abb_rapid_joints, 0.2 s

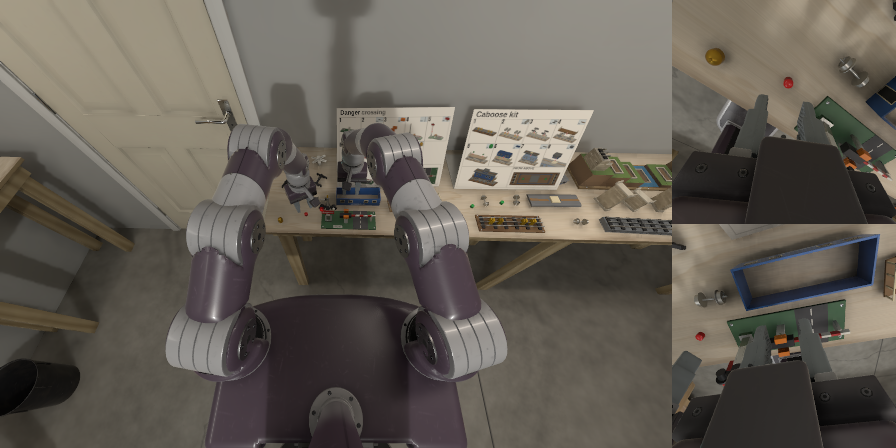R joints -15 67 9 56 0 48 17, 576 -52 113, -1 0 -100, -3 -100 0, 33. L joints -9 60 14 75 -2 30 36, 533 117 78, 3 1 -100, 43 -90 0, 35. Torso joints 855. Base. Head 0 60. Camera 11 0 863, 49 0 -87, 0 -100 0
T_ROB_R: MoveAbsJ [-14.9,67.2,9.0,55.9,-0.1,48.2,16.8], vmax, fine, tool0;
T_ROB_R: g_MoveTo 32.9;
T_ROB_L: MoveAbsJ [-9.0,60.1,14.1,74.6,-1.9,29.6,36.5], vmax, fine, tool0;
T_ROB_L: g_MoveTo 35.0;
Set_torso [854.6];
Set_base [0.0,0.0,0.0];
Set_head [0.1,60.2];

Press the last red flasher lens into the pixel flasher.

T_ROB_R: MoveAbsJ [-14.9,67.2,9.0,55.9,0.0,48.3,16.8], vmax, fine, tool0;
T_ROB_L: MoveAbsJ [-7.8,69.2,9.4,64.5,3.8,41.5,33.1], vmax, fine, tool0;
Set_base [-0.1,0.0,0.0];
Set_head [0.2,60.1];
